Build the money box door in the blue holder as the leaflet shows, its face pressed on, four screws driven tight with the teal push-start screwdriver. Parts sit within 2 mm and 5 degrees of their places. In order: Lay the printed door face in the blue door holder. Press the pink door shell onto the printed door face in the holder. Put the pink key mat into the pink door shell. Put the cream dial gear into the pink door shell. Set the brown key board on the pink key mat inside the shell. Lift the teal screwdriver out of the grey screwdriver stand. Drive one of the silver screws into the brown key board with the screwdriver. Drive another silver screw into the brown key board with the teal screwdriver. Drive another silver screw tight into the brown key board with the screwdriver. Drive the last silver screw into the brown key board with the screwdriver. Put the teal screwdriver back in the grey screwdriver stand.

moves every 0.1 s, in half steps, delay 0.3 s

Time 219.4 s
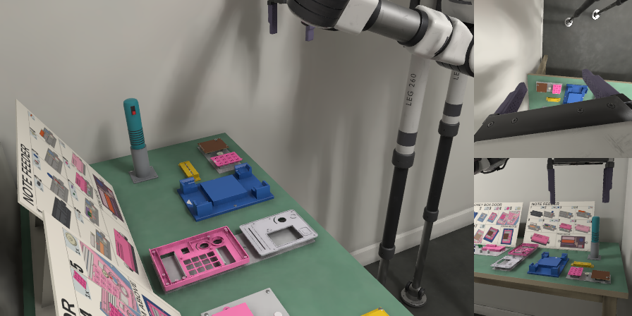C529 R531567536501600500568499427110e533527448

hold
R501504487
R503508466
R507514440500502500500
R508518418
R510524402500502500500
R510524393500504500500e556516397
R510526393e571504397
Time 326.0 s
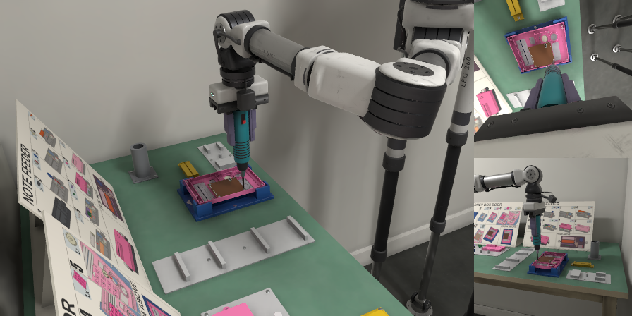C529 R497600461501600501591499541035e552551391

R406476550
R405476548
R403478549
R404478550
R404478550
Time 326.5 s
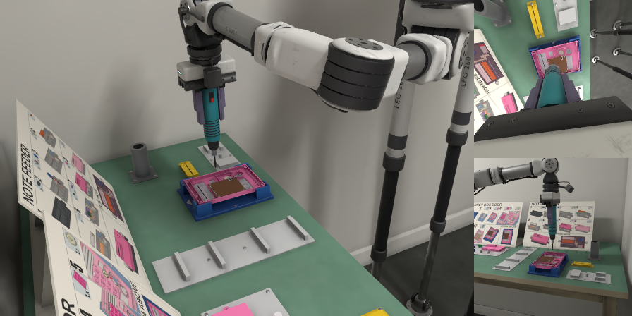C529 R477592472502600501591498541035e533546406

R406480550
R407482547
R409486546
R416494543
R432516534
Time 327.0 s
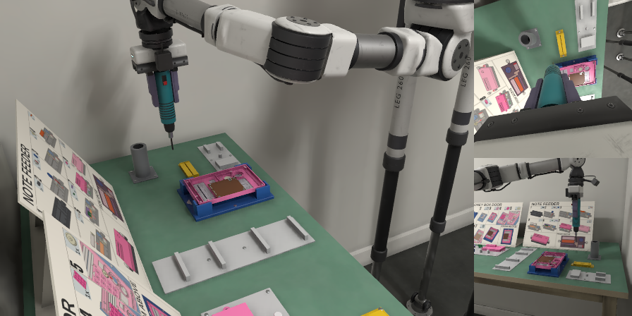C529 R451587485502600501591498541035e516543429

R449538524
R472558512
R491566504
R499564498
R501554497
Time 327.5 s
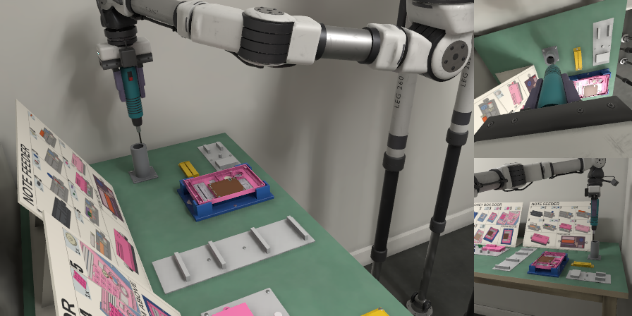C529 R433592494501600500591499541035e509546448

R502542499
R500532500
R500524500
R500518500
R500510500
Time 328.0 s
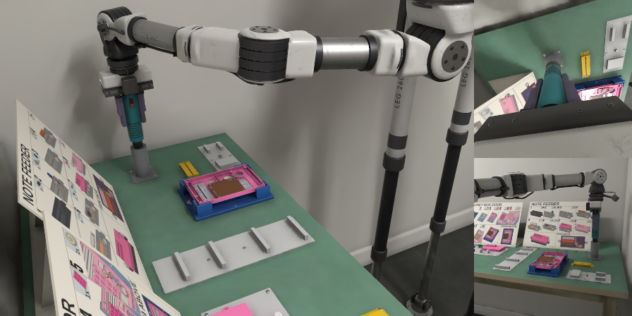C529 R433607494501600500591499541035e508553446

hold
hold
R500498500
hold
hold
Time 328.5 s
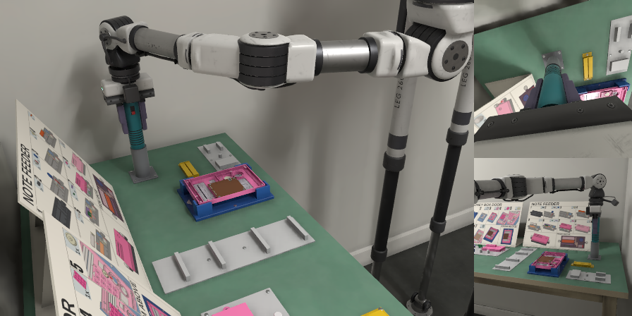C529 R433610494500600500591499541035e508554446

hold
R500500500500500500521
hold
hold
hold
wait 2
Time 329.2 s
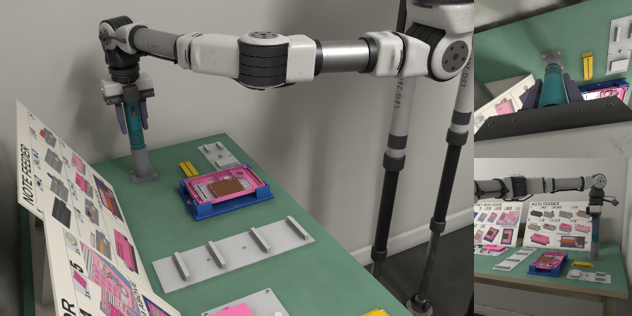C529 R433610494501600500591499541055e508554446

R500494500
R500480500
R500456500
R500430500
R503412497
R507408486
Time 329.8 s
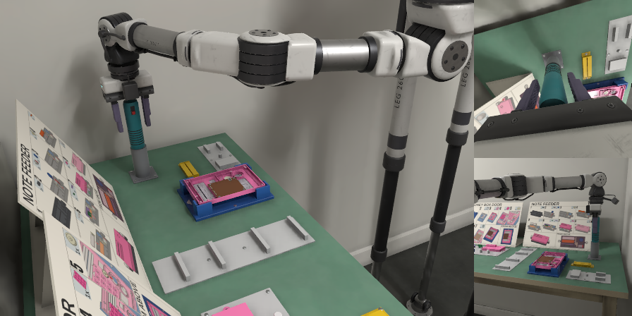C529 R433605494501600500591499541056e509551446

R513418470
R522440451
R524462444
R518480457
R511490476
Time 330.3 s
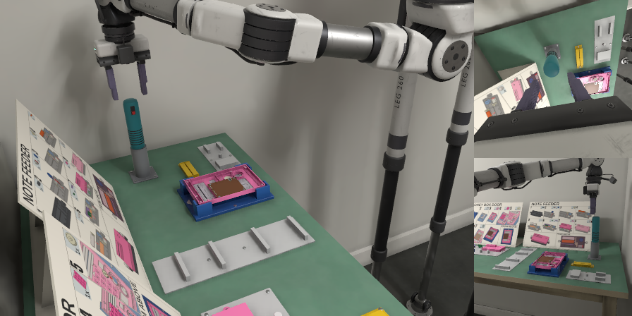C529 R435583488500600500591499541056e511541442

R506496489
hold
hold
hold
hold
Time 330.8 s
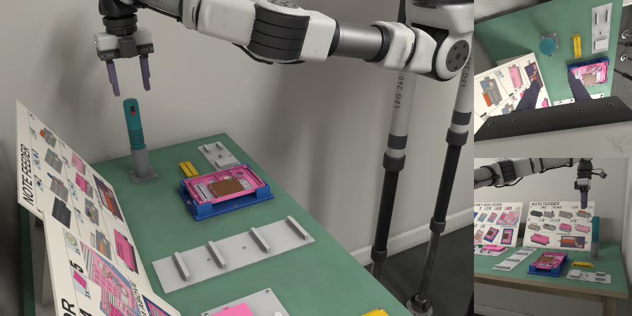C529 R438580481501600500591499541056e514539436

hold
hold
hold
hold
hold
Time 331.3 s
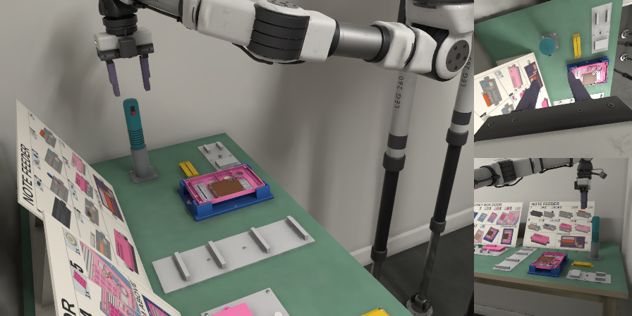C529 R438580482501600500591499541056e514539436

hold
hold
hold
hold
hold
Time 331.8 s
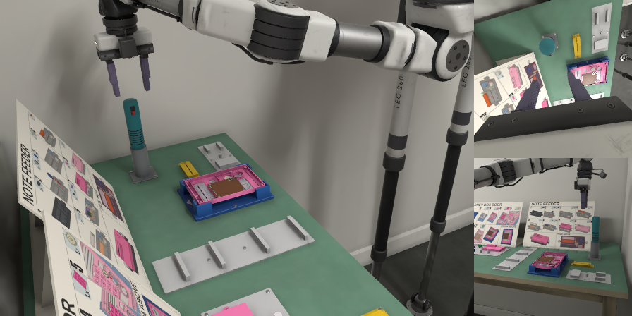C529 R438580482501600500591499541056e514539436

done
